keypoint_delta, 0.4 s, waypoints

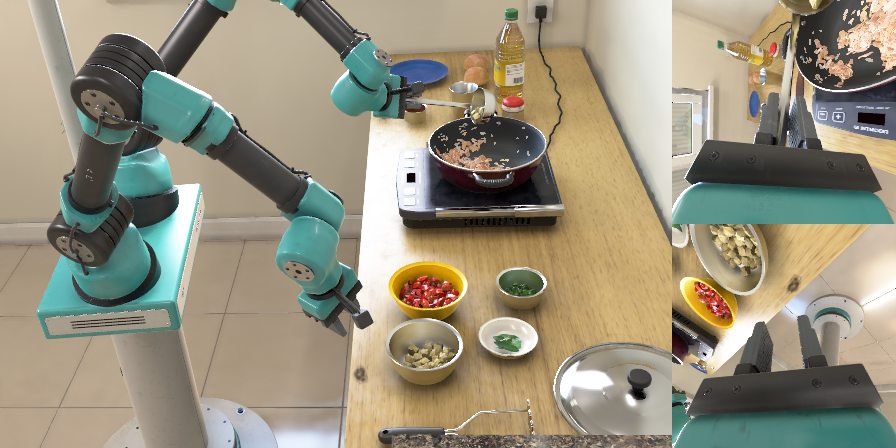R -57 918 1088, 24 94 24, -66 34 -67, 32. L 114 828 1748, 70 42 58, -13 88 -47, 16. Camera 1098, -4 55 83, 100 8 0

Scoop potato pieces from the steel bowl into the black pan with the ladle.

R500500500 L487585496532409512514436495
